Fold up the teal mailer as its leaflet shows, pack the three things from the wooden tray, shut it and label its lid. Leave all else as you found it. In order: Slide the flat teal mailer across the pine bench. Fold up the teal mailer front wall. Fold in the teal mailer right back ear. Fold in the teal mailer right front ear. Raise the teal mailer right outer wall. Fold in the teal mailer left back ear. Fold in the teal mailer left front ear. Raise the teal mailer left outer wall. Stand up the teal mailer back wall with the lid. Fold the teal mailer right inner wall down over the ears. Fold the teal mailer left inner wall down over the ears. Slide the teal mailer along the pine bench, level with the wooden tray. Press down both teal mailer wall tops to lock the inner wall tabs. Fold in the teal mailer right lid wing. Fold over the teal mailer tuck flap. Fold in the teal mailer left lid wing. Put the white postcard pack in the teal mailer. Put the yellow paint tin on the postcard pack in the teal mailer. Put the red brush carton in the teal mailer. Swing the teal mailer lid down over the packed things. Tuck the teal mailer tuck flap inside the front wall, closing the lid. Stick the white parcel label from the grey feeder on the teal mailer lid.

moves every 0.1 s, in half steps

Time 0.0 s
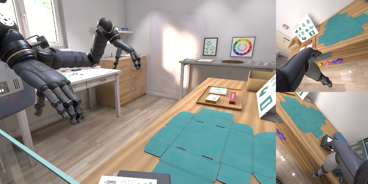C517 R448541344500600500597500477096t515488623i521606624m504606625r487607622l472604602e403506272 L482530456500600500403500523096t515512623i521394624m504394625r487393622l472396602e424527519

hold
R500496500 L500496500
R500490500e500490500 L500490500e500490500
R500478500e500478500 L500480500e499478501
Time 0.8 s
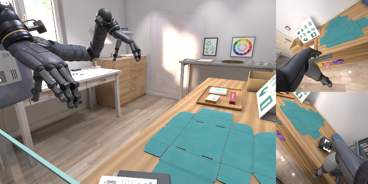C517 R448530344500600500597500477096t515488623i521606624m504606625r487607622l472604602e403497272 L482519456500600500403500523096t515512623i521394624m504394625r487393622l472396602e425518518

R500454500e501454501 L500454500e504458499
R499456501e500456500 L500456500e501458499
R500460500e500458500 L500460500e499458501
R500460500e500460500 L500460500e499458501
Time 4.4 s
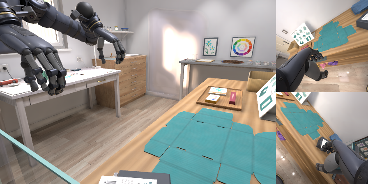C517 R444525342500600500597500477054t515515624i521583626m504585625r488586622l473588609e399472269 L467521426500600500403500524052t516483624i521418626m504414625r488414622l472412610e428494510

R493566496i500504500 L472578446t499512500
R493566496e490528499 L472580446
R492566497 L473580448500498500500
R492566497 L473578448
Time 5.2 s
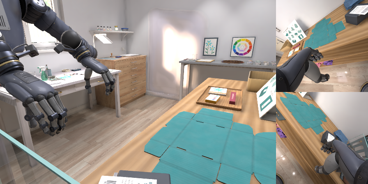C517 R442547341500600500597500477062t514509624i521585626m504585625r488586622l472588609e395484269 L458546409500600500403500523063t515492624i521414626m504414625r488414622l472412609e427516494

R500498500500498500500
hold
hold
hold
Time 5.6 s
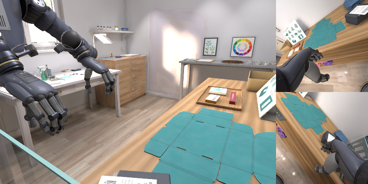C517 R442546341500600500597500478062t514509624i521585626m504585625r488586622l472588609e395484269 L458546409500600500403500523063t515492624i521414626m504414625r488414622l472412609e427516494

B500500505
B500500513
R500500503 B500500523
L500500503 B500500532
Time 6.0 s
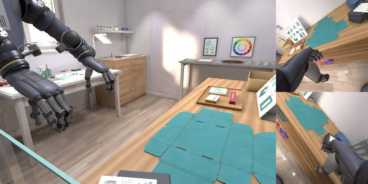C517 R444546345500600500598500482062t514509624i521585626m504585625r488586622l472588609e400484271 L457546414500600500402500518063t515492624i521414626m504414625r488414622l472412609e424516496

B500500541
L500500503 B500500548
R500498503 B500500555
B500500562
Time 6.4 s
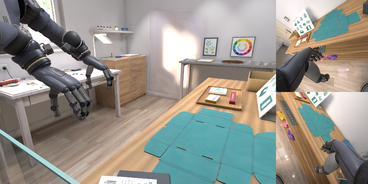C517 R451546360500600500600500497062t514509624i521585626m504585625r488586622l472588609e417484279 L453546430500600500400500503063t515492624i521414626m504414625r488414622l472412609e409516506

L499500501 B500500568
R501500501 B500500572
B500500576
B500500579
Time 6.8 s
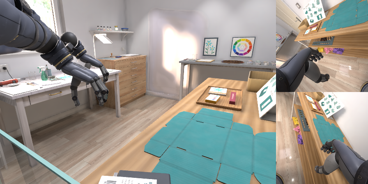C517 R457546383500600500598500520062t514509624i521585626m504585625r488586622l472588609e442484296 L444546452500600500402500480063t515492624i521414626m504414625r488414622l472412609e384516516

B500500581
B500500581
B500500581
B500500579
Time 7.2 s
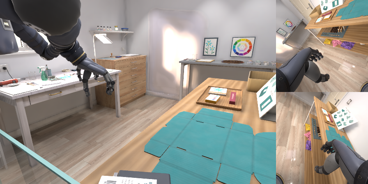C517 R458546409500600500590500543062t514509624i521585626m504585625r488586622l472588609e464484321 L428546473500600500410500457063t515492624i521414626m504414625r488414622l472412609e354516520

B500500576
B500500573
B500500568
B500500562
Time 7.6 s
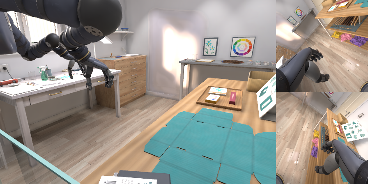C517 R453546432500600500579500561062t514509624i521585626m504585625r488586622l472588609e478484348 L410546487500600500421500439063t515492624i521414626m504414625r488414622l472412609e327516517

B500500556
B500500549
R500500497 B500500540
L501500499 B500500532
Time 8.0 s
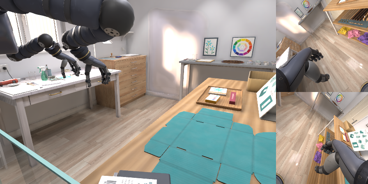C517 R447546445500600500570500572062t514509624i521585626m504585625r488586622l472588609e484484367 L397546494500600500430500428063t515492624i521414626m504414625r488414622l472412609e309516512

B500500523
B500500514
R501500499 B501500505
B506500501
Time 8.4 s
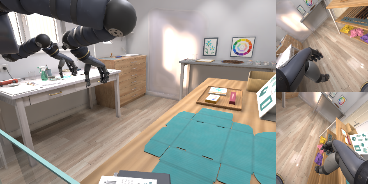C517 R445546449500600500567500574062t514509624i521585626m504585625r488586622l472588609e486484373 L393546496500600500433500426063t515492624i521414626m504414625r488414622l472412609e304516510

R501500499 L503500500 B514500499
B524500499
B534500500
B542500500
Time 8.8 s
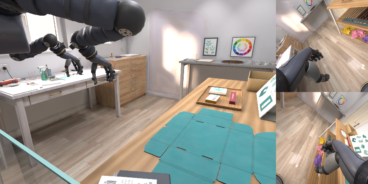C517 R453546457500600500567500574062t514509624i521585626m504585625r488586622l472588609e492484380 L402546504500600500433500426063t515492624i521414626m504414625r488414622l472412609e311516517

B549500500
L501500501 B556500500
B561500500
B565500500
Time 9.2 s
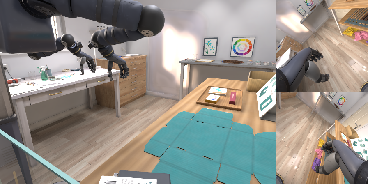C517 R470546475500600500567500574062t514509624i521585626m504585625r488586622l472588609e508484398 L418546523500600500433500426063t515492624i521414626m504414625r488414622l472412609e327516535

B567500500
B569500500
B568500500
B566500500
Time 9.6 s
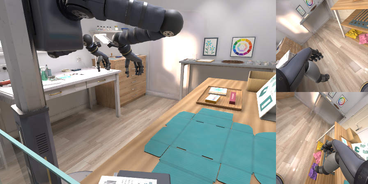C517 R491547498500600500567500574062t514509624i521585626m504585625r488586622l472588609e528484420 L439546545500600500433500426063t515492624i521414626m504414625r488414622l472412609e347516557

B563500500
B559500500
B553500500
B546500500
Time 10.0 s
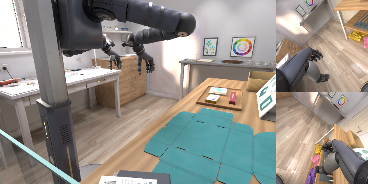C517 R508547516500600500567500574062t514509624i521585626m504585625r488586622l472588609e546484439 L456546564500600500433500426063t515492624i521414626m504414625r488414622l472412609e365516576

B539500500
B530500500
B521500500
B511500500
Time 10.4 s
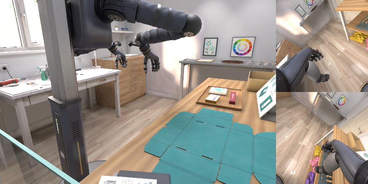C517 R516547525500600500567500574062t514509624i521585626m504585625r488586622l472588609e555484449 L464546573500600500433500426063t515492624i521414626m504414625r488414622l472412609e374516586

B503500499
B499500494
B499500486
B500500477
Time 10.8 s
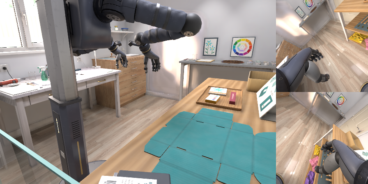C517 R516546522500600500569500573062t514509624i521585626m504585625r488586622l472588609e555484447 L466546571500600500431500428063t515492624i521414626m504414625r488414622l472412609e376516587

B500500470
B500500464
R500500497 L501500499 B500500457
B500500451
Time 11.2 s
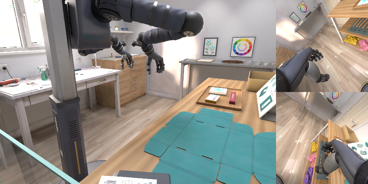C517 R522546511500600500577500564062t514509624i521585626m504585625r488586622l472588609e551484433 L477546565500600500423500436063t515492624i521414626m504414625r488414622l472412609e389516592

L500498497 B500500445
R501500499500502500500 B500500440
B500500435
B500500431
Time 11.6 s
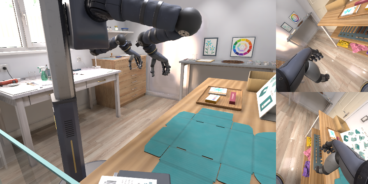C517 R527546491500600500588500548062t514509624i521585626m504585625r488586622l472588609e542484410 L494546553500600500412500452063t515492624i521414626m504414625r488414622l472412609e411516596

B500500427
B500500423
L500500497500502500500 B500500420
B500500418
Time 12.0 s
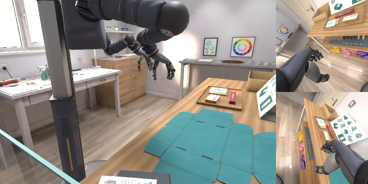C517 R528546466500600500597500526062t514509624i521585626m504585625r488586622l472588609e524484385 L510546534500600500403500474063t515492624i521414626m504414625r488414622l472412609e439516595

L500500500 B500500417
B500500417
B500500417
B500500417
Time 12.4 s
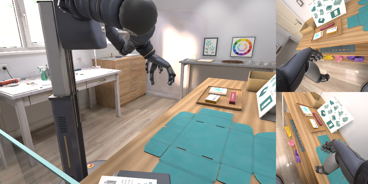C517 R523546440500600500600500501062t514509624i521585626m504585625r488586622l472588609e498484362 L522546510500600500400500500063t515492624i521414626m504414625r488414622l472412609e469516587

B500500418
B500500420
B500500423
B500500427
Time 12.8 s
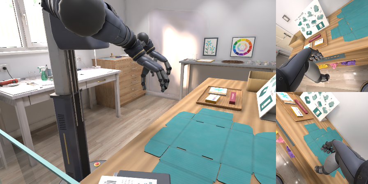C517 R512546417500600500597500477062t514509624i521585626m504585625r488586622l472588609e469484347 L528546485500600500403500523063t515492624i521414626m504414625r488414622l472412609e494516572

B500500431
B500500435
B500500440
B500500445
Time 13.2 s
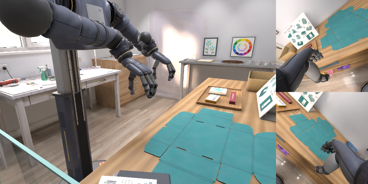C517 R499546401500600500591500459062t514509624i521585626m504585625r488586622l472588609e442484340 L528546465500600500409500542063t515492624i521414626m504414625r488414622l472412609e513516556

B500500451
L500500503 B500500458
B500500465
B500500472
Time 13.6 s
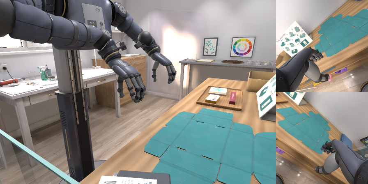C517 R489546392500600500585500448062t514509624i521585626m504585625r488586622l472588609e425484339 L526546452500600500415500552063t515492624i521414626m504414625r488414622l472412609e523516544

R501500501 B500500478
L501500501500498500500 B500500486
R501500501500498500500 B500500493
hold
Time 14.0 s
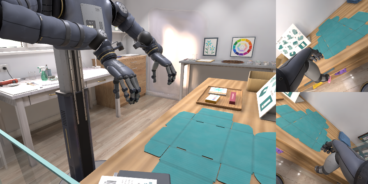C517 R486547390500600500584500445062t514509624i521585626m504585625r488586622l472588609e418484339 L525546448500600500416500555063t515492624i521414626m504414625r488414622l472412609e526516539

hold
R528514469501500501500 L540514486501500501500
R555528436 L579526472
R568532421501500501500 L596532466500500503500
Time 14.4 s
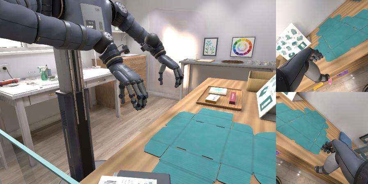C517 R494550381499600501584501446062t514509624i521585626m504585625r488586622l472588609e417484338 L536550445499600501416499555063t515492624i521414626m504414625r488414622l472412609e527515538

R569532422503500503500e510490499 L596534466501500504500
R568532424e521490501 L596532466
R567530425501500501500 L593530466501500501500
R565530427500500503500 L592530468
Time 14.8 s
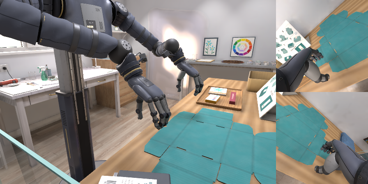C517 R509557365496600503584504446062t514509624i521585626m504586625r488586622l472588609e421482339 L557557437496600502416496555063t515492624i521414626m504414625r488414622l472412609e530514532

R565532427500500503500 L593530466501500501500e517492458
R567532425501500501500 L596532466e518490451
R567532425501500501500 L596532466500500503500
R565532424501502501500 L593532466
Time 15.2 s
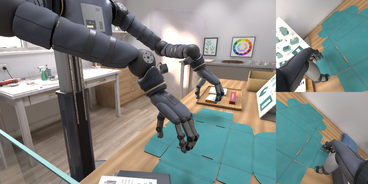C517 R523564348494600504584507446062t514509624i521585626m504586625r488586622l472588609e430484342 L577564430494600504417493555063t515492624i521414626m504414625r488414622l472412609e534512521

R564532425501502501500e559512526 L592530465501500501500
R565532427501500501500e568516534 L593532466
R561530431e568522540 L586530468500500500500
R537520458e542518528 L554518480500500500500
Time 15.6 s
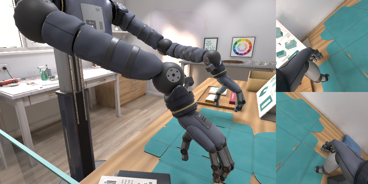C517 R536571333493600505583509446062t514509624i521585626m504586625r488586622l472588609e444487349 L596571423492600504417491555063t515492624i521414626m504414625r488414622l472412609e536509503

R513506487e517506511 L518506493
hold
hold
R499500501
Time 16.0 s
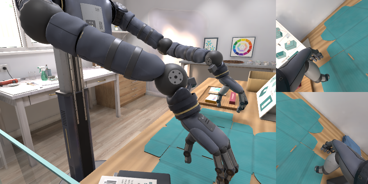C517 R537571333493600505583508445062t514509624i521585626m504586625r488586622l472588609e446488350 L596571423493600504417492555063t515492624i521414626m504414625r488414622l472412609e536508501

hold
R501504499
R500504500 L501500499
hold
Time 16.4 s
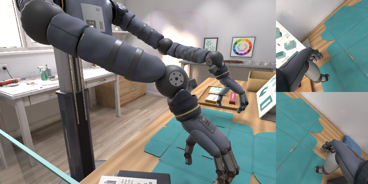C517 R537572332493600505583508446062t514509624i521585626m504586625r488586622l472588609e446488350 L597571423493600504417491555063t515492624i521414626m504414625r488414622l472412609e536509501

hold
hold
R501500499
R500512500 L499512501
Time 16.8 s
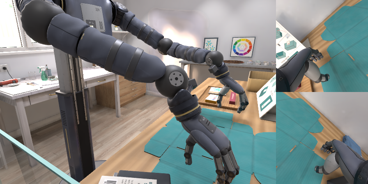C517 R537572332493600505583508445062t514509624i521585626m504586625r488586622l472588609e446489350 L597571423493600504417492555063t515492624i521414626m504414625r488414622l472412609e536508500

R499532501 L499534501
R497546503 L496546501
R497544500 L497542500
R489530506 L490530507
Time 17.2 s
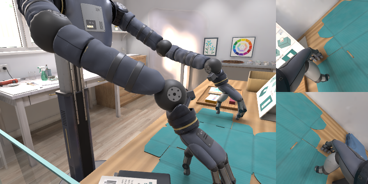C517 R537580332494600505583508445062t514509624i521585625m504585625r488586622l472588609e448493354 L596580423493600504417491555063t515492624i521414626m504414625r488414622l472412609e534511498

R475512517 L476514516
R455508528500500503500 L460506528
R442508535e452490469 L449506534
R433508541503502503500e445490467 L442506538501502501500i500502500
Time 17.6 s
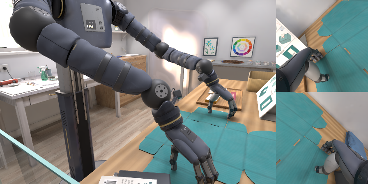C517 R528580338494600504583507445064t514509624i521587625m504587625r488586622l472588609e441492349 L588580428494600504417493555064t515492624i521413626m504414625r488414622l472412609e533514508

R429508545i500498500m500498500e442494470 L436504541
R425508547501502504500 L433504544503502503500
R422508547i500497500 L432504542i500502500m500501500e487504564
R424508545503502503500 L432504542i500503500e487500561
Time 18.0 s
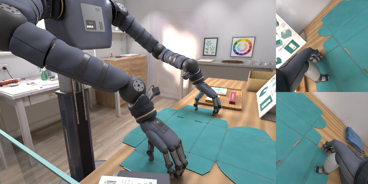C517 R513580348494600504583507444063t514508624i521587625m504586625r488586622l472588609e428492343 L574580437494600504417493556063t515492624i521414625m504414625r488414622l472412609e530517522

R425508547503502503500 L433504544501502501500
R429508545i500497500 L436504541m500501500
R436508541501502504500 L443504537
R446506534i500496500m500498501 L452504531501502504500
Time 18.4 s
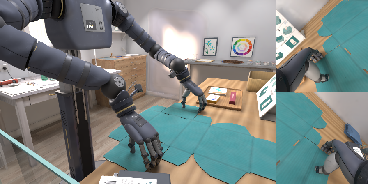C517 R499580357494600504582507443063t514508624i521586625m504586625r488586622l472588609e417493341 L561580445494600504418493557063t515492624i521415625m504415625r488414622l472412609e526518534

R456506527e476498496 L462504527
R472494517e486490494 L476492518
R489474506e492480492 L493470504
R503464497i500501500m500499500 L504462496i500500499
